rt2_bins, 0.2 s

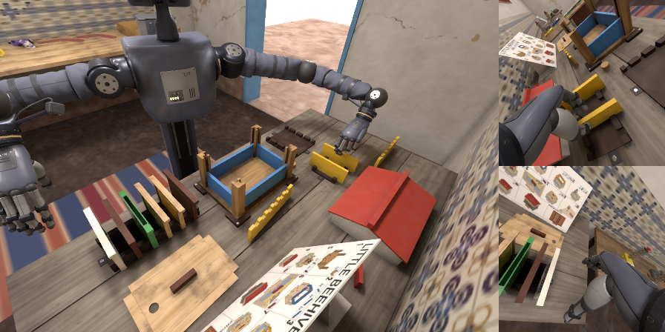R 456 -406 223, 0 0 -100, 100 0 0, 96, tips 15 -12 123, 21 106 124, 4 106 125, -13 107 122, -28 104 102. L 497 506 83, 0 1 -100, -26 97 1, 22, tips 15 -28 125, 24 -65 126, 7 -65 125, -10 -40 66, -22 -39 60. Base. Camera 932 -188 635, -63 38 -67, 49 87 4

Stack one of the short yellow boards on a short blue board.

0 128 128 128 128 128 128 0 128 128 128 128 128 128 128 128 128 128 128 128 128 128 128 128 128 118 128 128 128 198 128 128 128 128 128 128 128 128 128 128 128 128 128 128 128 128 128 128
